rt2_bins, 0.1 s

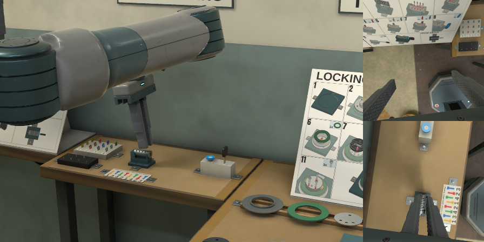R 692 -150 64, -2 -17 -99, -100 9 0, 13. L 613 271 306, 0 0 -100, 0 -100 0, 128. Camera -635 -754 590, 89 34 -31, 35 -94 -2

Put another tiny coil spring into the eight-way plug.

0 122 144 128 128 128 128 228 128 128 128 128 128 128 0
